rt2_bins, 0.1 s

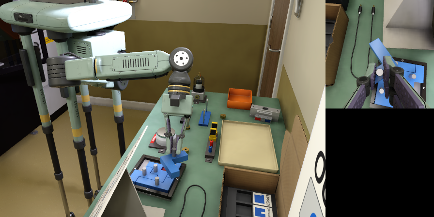R 701 -276 143, 20 -49 -85, -92 -39 0, 12. Base. Camera 1022 -822 596, -49 74 -46, 84 54 -1

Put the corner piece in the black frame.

0 120 131 126 128 128 113 255 128 128 128
